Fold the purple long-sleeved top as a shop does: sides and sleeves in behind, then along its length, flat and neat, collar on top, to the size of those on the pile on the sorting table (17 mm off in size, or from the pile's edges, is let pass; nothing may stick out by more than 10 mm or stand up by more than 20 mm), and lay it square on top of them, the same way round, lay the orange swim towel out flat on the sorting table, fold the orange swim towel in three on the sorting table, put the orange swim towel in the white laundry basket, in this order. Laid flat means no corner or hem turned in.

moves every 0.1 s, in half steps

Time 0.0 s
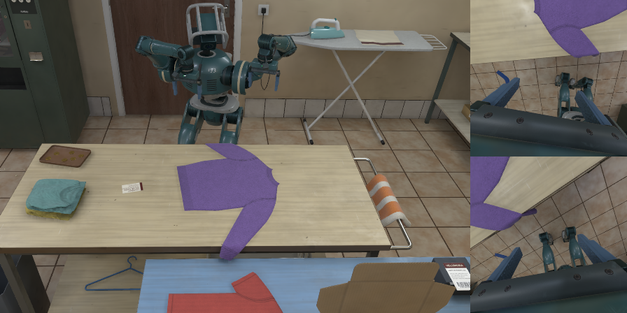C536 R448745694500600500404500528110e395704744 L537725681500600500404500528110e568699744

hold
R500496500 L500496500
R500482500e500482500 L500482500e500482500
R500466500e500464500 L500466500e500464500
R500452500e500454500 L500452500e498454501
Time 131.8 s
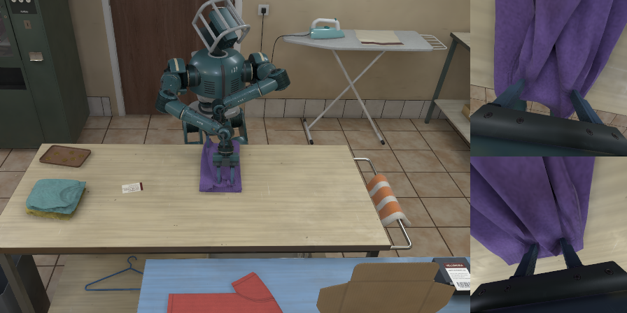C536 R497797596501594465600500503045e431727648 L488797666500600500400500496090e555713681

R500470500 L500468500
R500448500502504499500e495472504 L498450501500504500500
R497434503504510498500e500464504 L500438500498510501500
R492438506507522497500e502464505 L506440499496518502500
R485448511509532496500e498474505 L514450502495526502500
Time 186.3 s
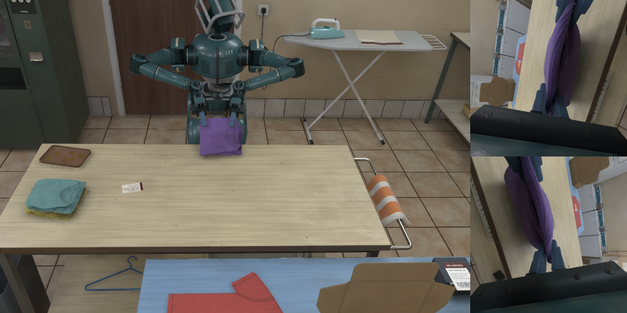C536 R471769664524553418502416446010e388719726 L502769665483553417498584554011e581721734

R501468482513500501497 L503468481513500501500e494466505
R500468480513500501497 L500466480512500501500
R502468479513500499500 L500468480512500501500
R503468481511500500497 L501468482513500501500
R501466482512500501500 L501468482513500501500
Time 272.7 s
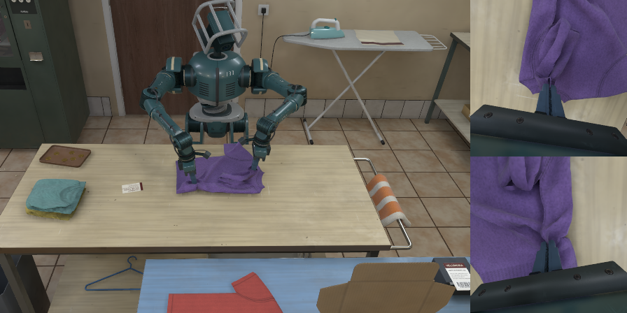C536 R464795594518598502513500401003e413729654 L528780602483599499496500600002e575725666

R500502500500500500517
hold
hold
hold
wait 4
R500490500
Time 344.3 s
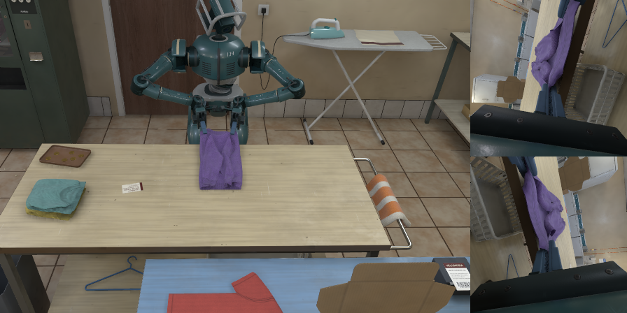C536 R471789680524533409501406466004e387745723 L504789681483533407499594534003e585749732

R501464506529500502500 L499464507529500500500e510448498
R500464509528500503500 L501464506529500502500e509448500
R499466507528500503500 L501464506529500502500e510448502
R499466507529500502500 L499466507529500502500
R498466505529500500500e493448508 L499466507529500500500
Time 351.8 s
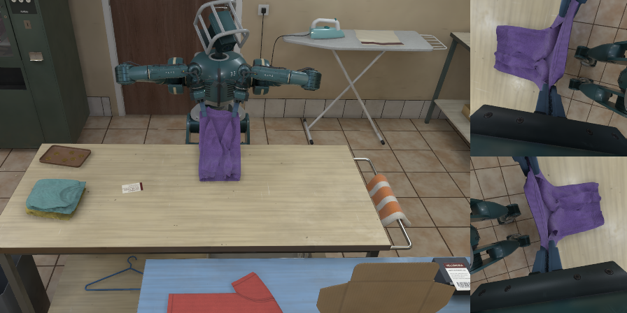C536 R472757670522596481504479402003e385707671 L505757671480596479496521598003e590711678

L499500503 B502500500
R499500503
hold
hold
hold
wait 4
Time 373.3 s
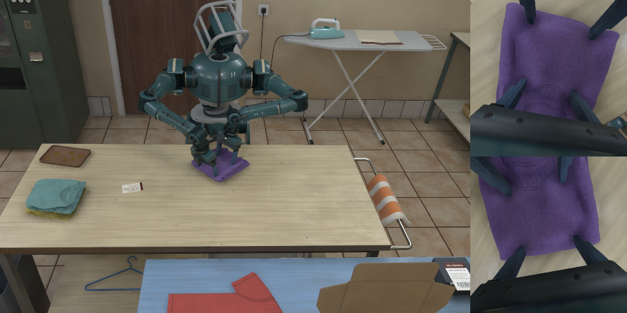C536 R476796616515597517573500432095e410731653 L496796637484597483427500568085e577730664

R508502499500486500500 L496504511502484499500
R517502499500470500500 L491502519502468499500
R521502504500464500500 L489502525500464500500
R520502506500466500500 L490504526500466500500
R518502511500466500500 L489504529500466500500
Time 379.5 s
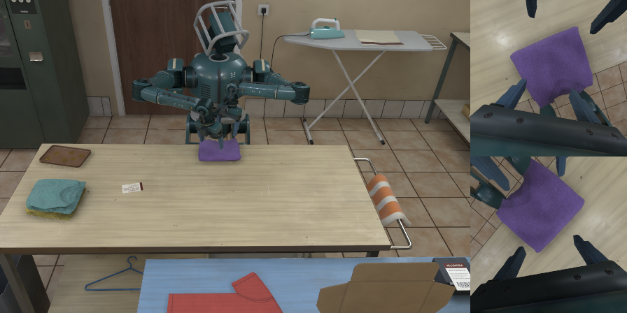C536 R481776639512598518585499447095e404719657 L497776665488597480415501553085e577721665

R477490504495534498500e461482520 L521488484494534496500
R476490506494536496500 L521490484494536496500
R477490508492536497500 L522490481494536496500
R476492511493534499500 L521490479494534496500
R476492515493534499500 L523492479494534496500
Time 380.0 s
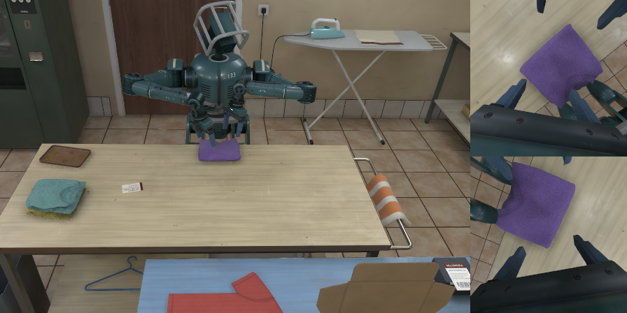C536 R475773641519598507564493423095e394715662 L503773660485597479436507577085e586723670

R476492515492534497500 L523494479493534494500
R475492518494534496500 L523494479493534494500e526500519
R472494521494536496500 L522494477494534496500
R474496525492536497500 L524496476494536496500
R474498525493534499500e469486529 L524498476494534496500
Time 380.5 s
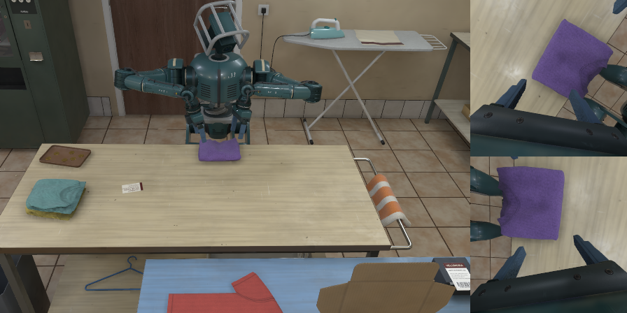C536 R468771646522597493536486408095e384712669 L509771654482596479464514592085e593724675

R479498521495526498500e478484525 L520498480494528496500
R483498516497520499500e483494516 L515498484497520497500
R491500509e491496509 L507498492497510499500
R496502502500504500500e497498503 L503500497
R500500500
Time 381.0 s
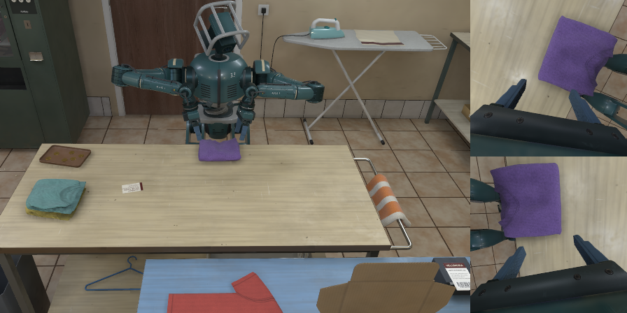C536 R464771649521597487521483404095e380710673 L512771651480596478479517596085e596726678

hold
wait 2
B499499502
B495496506
B489491513
B483485521
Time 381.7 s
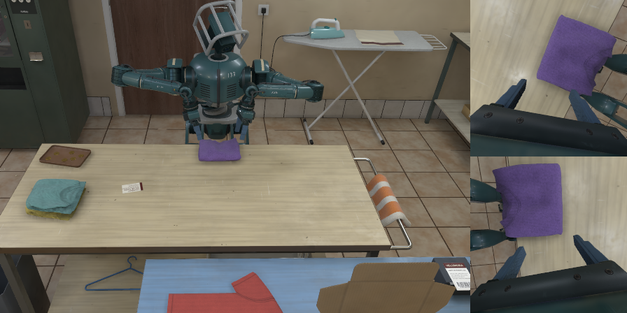C536 R465771650521597488522483404095e380710673 L512771652480596478477517596085e595726682

B478480529
B473475535
B469471541
B465467546
B462465549
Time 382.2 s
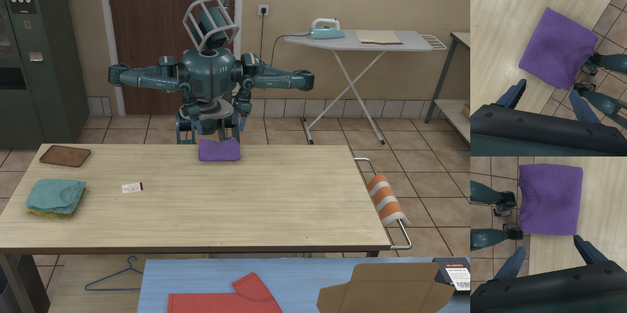C536 R462771663523597491535483408095e376710674 L509771671483596476464517592085e588726710

R500500500 B459462552
B458461555
B457460557
B458460557
B458459556
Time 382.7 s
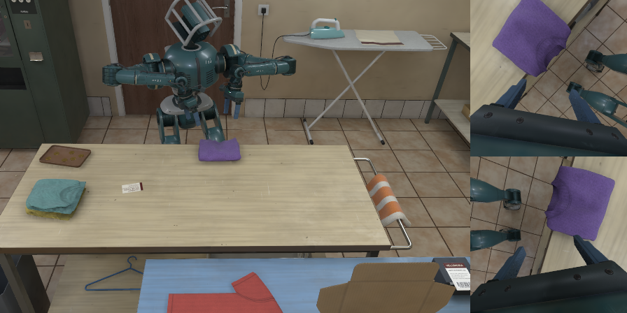C536 R457771680524597495553483417095e369710673 L500771698489596473447517583085e570726752

B459461554
B461463551
B464467547
B467470543
B471474537
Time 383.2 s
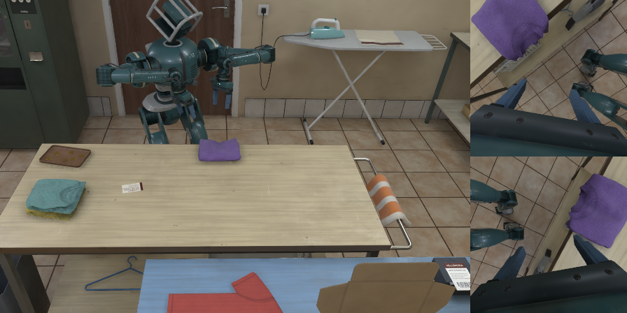C536 R449771693525597499566483427095e363710672 L489771718493596471434517573085e547726785

B476478531
B481483525
B487488518
B492493510
hold
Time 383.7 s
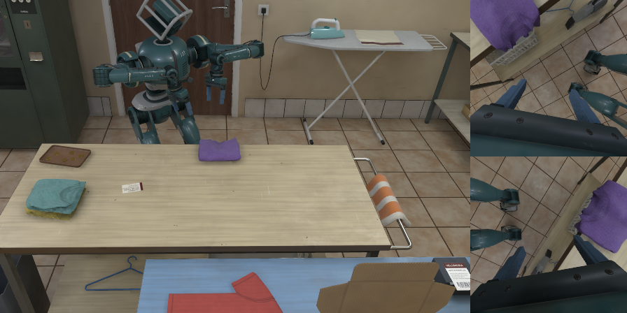C536 R443771700525597502573483434095e361710670 L481771729496596471427517566085e534726799

hold
hold
hold
hold
R509504496496502495515 L507506486496502495525
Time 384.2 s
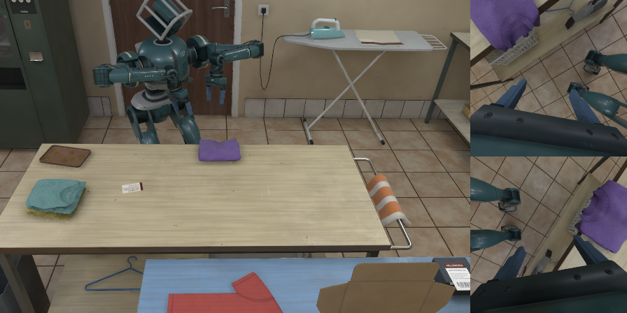C536 R443771700525597502573483434095e361710670 L481771729496596471427517566085e534726799

R519510489491506489500 L514514472491504489500
R528518485484508485500 L521524455485506482500
R536522482480510480500 L526528446482508480500
R537524481479512477500 L527532444479510479500
R535524480479512477500 L526530446479510477500
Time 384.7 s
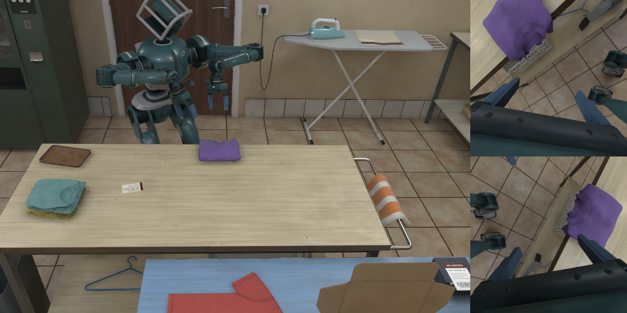C536 R451776696538592486564463432110e365711670 L487777717508591459435536567110e534729795

R530524484479512477500 L524530452478510475500
R525526487479512477500 L520530458478510475500
R520526491477508478500 L517530464477506478500
R515528493475506478500e532522494 L514530467475504478500
R513530494475504478500e535528495 L514528472474500477500
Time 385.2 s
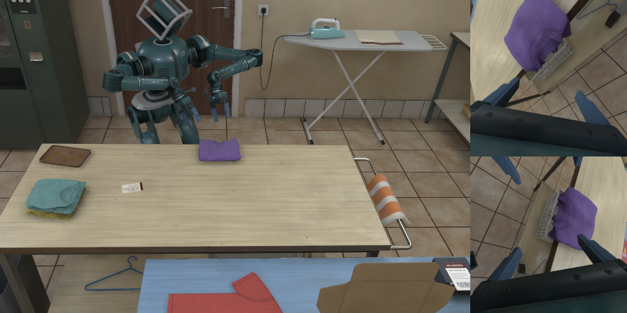C536 R457782693551579466550441437110e372716668 L491784707521579442448559562110e533736791

R513530494475502478500 L512530477474498477500
R511532495473500479500 L510528478475498478500e493532484
R510532498472500477500 L511528480475498478500e493532485
R510530498472502477500 L511526480473498479500
R509528496473502479500 L508524483473498479500
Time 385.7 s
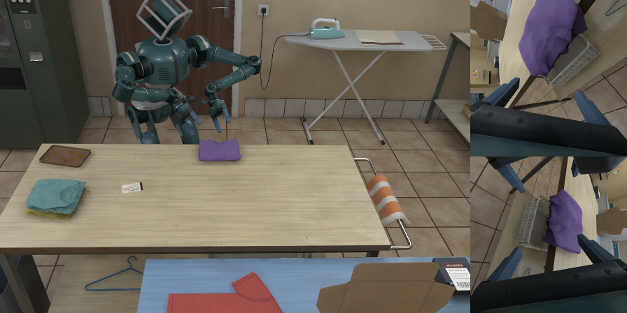C536 R459791691565555447533417455110e382728667 L494793701537555425463583543110e531745787

R509526496473502479500 L506522484476498476500
R507524497475502478500 L508520483477498473500
R507522497477502478500e514578507 L506518484477500473500
R509520496476502476500e501586506 L507516486478500475500
R506520495476504476500e498584510 L505516487480500474500
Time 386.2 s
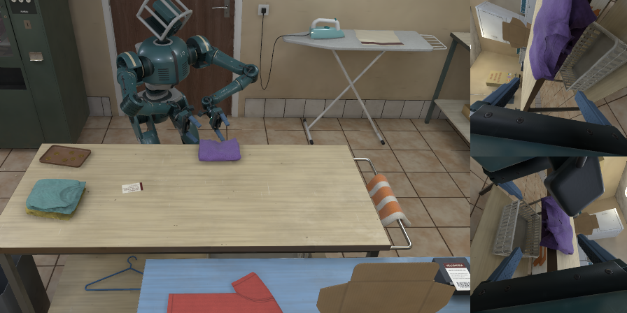C536 R462798690572528436515404475110e388746669 L496798697547529417483596524110e527755783

R505518498477502478500e500572515 L504514489480500474500
R505516498481502482500e499556512 L503512492484500479500
R503510497487502486500e498538510 L502506495487500486500
Re498520505 L501504497494500492500
R500502500497500497500
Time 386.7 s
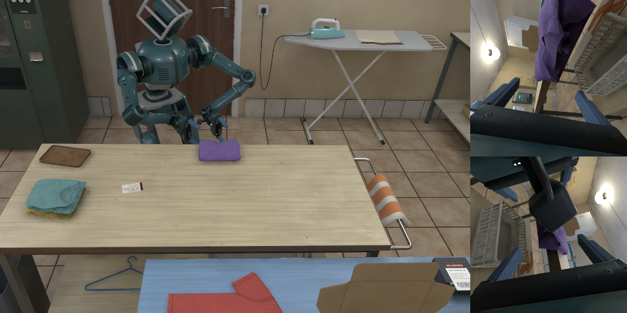C536 R463801690573508432501401489110e388759672 L497801695550509414499599511110e524761780

hold
hold
R505500496 L506500493
R510500489501502502500e489508500 L510502484
R515498480501504502500e480514500 L516504473
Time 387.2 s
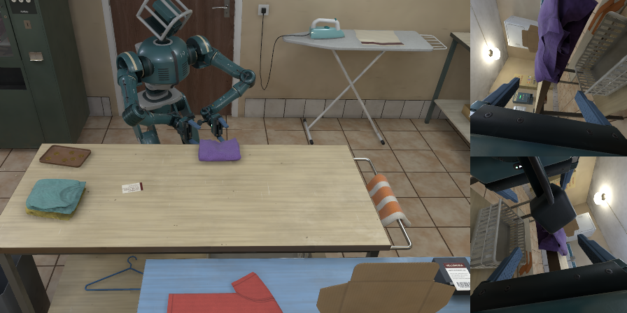C536 R464801689573507432501401490110e388760672 L498801693550509414500599511110e524761779

R518500477500504500500e478520501 L517504466
R521500473500504500500e484518503 L521504464
R523500472500506500500e492510501 L521502464
R522498470 L518500463
R520500471500504500500 L518500461
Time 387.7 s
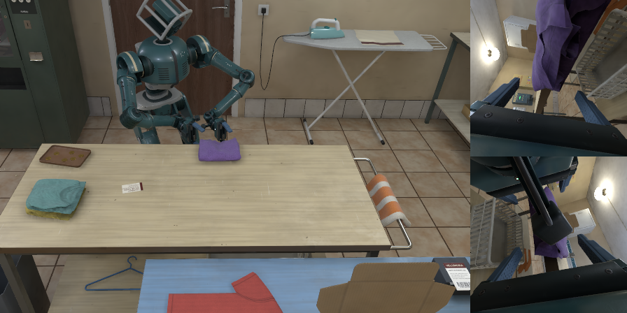C536 R468801683570508429500401490110e385763672 L502802685550509414500599511110e523760776

R520500467500504500500 L518500461
R522500466501504502500 L518500461e491494480
R522498466501504502500 L518500461e491492480
R520498467500504500500 L516500462e489496481
R515498471500504500500 L512500468e488502483
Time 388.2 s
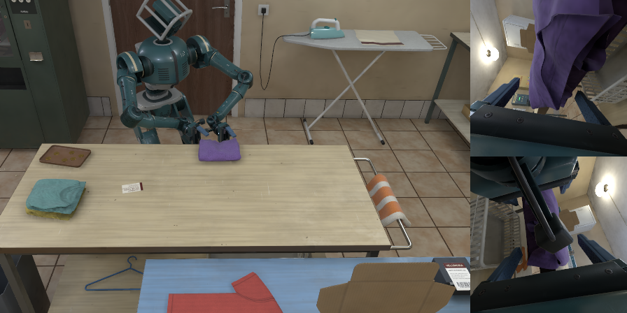C536 R474801673567508426501401490110e386762672 L507802673550509414500599511110e520759771

R512500479 L508500479e492500488
R507498490500502500500 L504500489
hold
R500500500
L500500500
R500500500 L500498500
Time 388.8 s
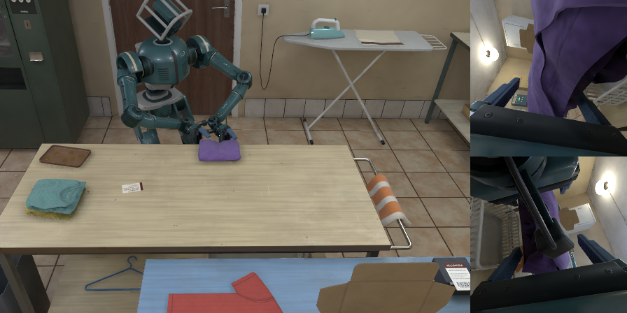C536 R476801670566508425500401490110e387761672 L509802670550510414500599511110e519759770

R501490502 L500490500
R500482504 L499480503
R497480508500496500500 L498478510
R495482513500492500500 L498480516
R497484517499490498500e495482494 L498484521
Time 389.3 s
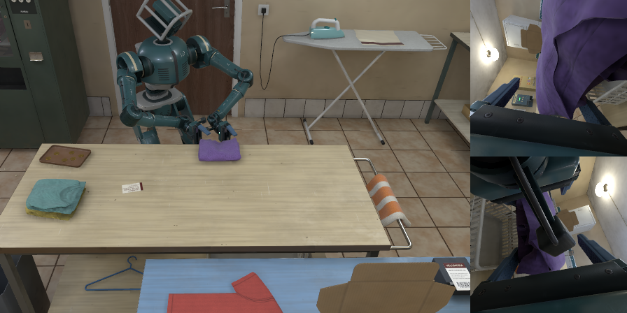C536 R476798671567508426501401490110e385759671 L508798672550510414500599511110e521756772

R498486521499490498500e496486495 L496486521
R497486519501490497500e491488495 L496486520
R496484515502492499500 L497482517
R498480510500492500500 L497480512
R498480505 L499480507
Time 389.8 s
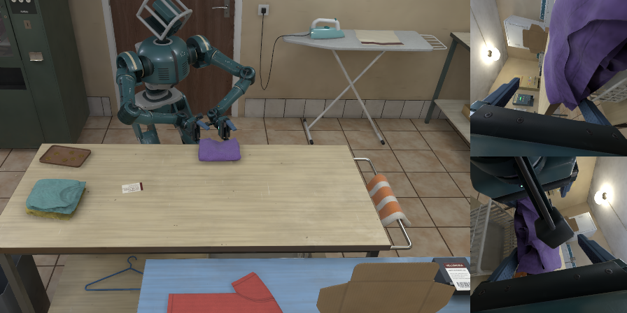C536 R475793676574508433501401489110e383756669 L507793677550510414500599511110e524754775

R499488503 L499488503
hold
R500498500 L500500500
hold
R500500500500498500500
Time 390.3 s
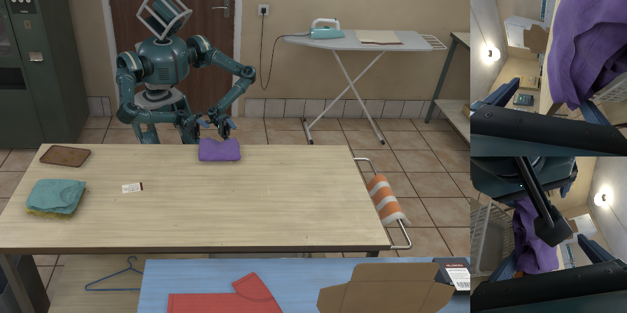C536 R475791676574508433501401489110e382755669 L507792677550510414500599511110e524753775

L500500500
hold
hold
R501508497500502500500 L501508497
R502518495500506500500 L502518495
R502522490500508500500 L502522490
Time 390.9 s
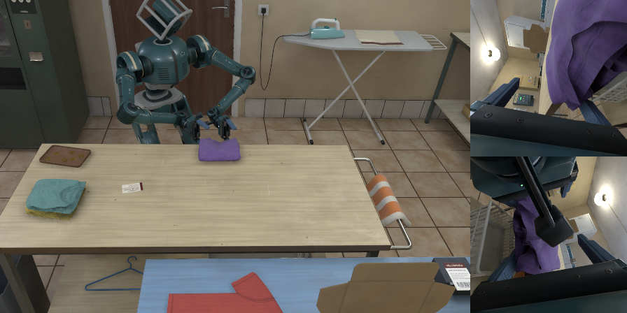C536 R475793676573508433501401490110e383756669 L507793677550510414500599511110e524754775

R503522488500508500500 L504522485
R503518483500508500500 L502518479
R503516481501510502500 L503518477e487506482
R503520481501512502500 L502520479498504501500e488506483
R504524485501512502500 L501522482500508500500
